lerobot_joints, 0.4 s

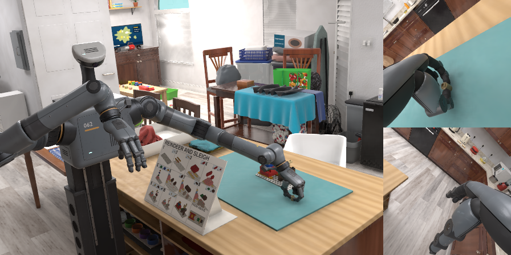R joints 75 67 -39 115 -108 97 -121, 495 -102 408, 0 0 -100, 100 0 0, 96, tips 17 -13 122, 29 106 123, 6 107 125, -18 107 121. L joints 13 59 -14 64 62 -41 -1, 563 619 13, 0 0 -100, -98 -20 0, 3, tips 16 -32 107, 25 -57 109, 6 -44 70, -13 -40 62. Torso joints 757. Base. Camera 1529 -655 862, -75 58 -30, 63 77 -8
{"right_j1.pos": 75.2, "right_j2.pos": 66.9, "right_j3.pos": -39.1, "right_j4.pos": 114.7, "right_j5.pos": -107.6, "right_j6.pos": 96.8, "right_j7.pos": -121.4, "right_grip.pos": 100, "right_thumb_x.pos": 16.8, "right_thumb_y.pos": -12.7, "right_thumb_z.pos": 121.9, "right_index_x.pos": 29.1, "right_index_y.pos": 106.0, "right_index_z.pos": 123.5, "right_middle_x.pos": 5.6, "right_middle_y.pos": 107.0, "right_middle_z.pos": 124.6, "right_ring_x.pos": -18.0, "right_ring_y.pos": 106.8, "right_ring_z.pos": 121.1, "left_j1.pos": 12.9, "left_j2.pos": 58.5, "left_j3.pos": -14.0, "left_j4.pos": 64.2, "left_j5.pos": 62.5, "left_j6.pos": -40.7, "left_j7.pos": -0.5, "left_grip.pos": 3, "left_thumb_x.pos": 16.4, "left_thumb_y.pos": -31.7, "left_thumb_z.pos": 107.0, "left_index_x.pos": 24.9, "left_index_y.pos": -57.3, "left_index_z.pos": 109.1, "left_middle_x.pos": 5.6, "left_middle_y.pos": -44.1, "left_middle_z.pos": 69.8, "left_ring_x.pos": -13.2, "left_ring_y.pos": -40.5, "left_ring_z.pos": 61.9, "t1.pos": 756.9, "forward.pos": 0.0, "left.pos": 0.0, "turn_left.pos": 0.0}

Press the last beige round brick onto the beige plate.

{"right_j1.pos": 75.2, "right_j2.pos": 66.9, "right_j3.pos": -39.2, "right_j4.pos": 114.7, "right_j5.pos": -107.7, "right_j6.pos": 96.8, "right_j7.pos": -121.4, "right_grip.pos": 100, "right_thumb_x.pos": 16.8, "right_thumb_y.pos": -12.7, "right_thumb_z.pos": 121.9, "right_index_x.pos": 29.1, "right_index_y.pos": 105.9, "right_index_z.pos": 123.5, "right_middle_x.pos": 5.6, "right_middle_y.pos": 107.0, "right_middle_z.pos": 124.6, "right_ring_x.pos": -18.0, "right_ring_y.pos": 106.8, "right_ring_z.pos": 121.1, "left_j1.pos": 12.9, "left_j2.pos": 58.5, "left_j3.pos": -14.0, "left_j4.pos": 64.2, "left_j5.pos": 62.5, "left_j6.pos": -40.7, "left_j7.pos": -0.5, "left_grip.pos": 0, "left_thumb_x.pos": 19.9, "left_thumb_y.pos": -47.5, "left_thumb_z.pos": 99.7, "left_index_x.pos": 23.9, "left_index_y.pos": -41.4, "left_index_z.pos": 98.8, "left_middle_x.pos": 5.6, "left_middle_y.pos": -44.1, "left_middle_z.pos": 65.4, "left_ring_x.pos": -13.2, "left_ring_y.pos": -41.5, "left_ring_z.pos": 57.5, "t1.pos": 756.9, "forward.pos": 0.1, "left.pos": 0.1, "turn_left.pos": 0.0}
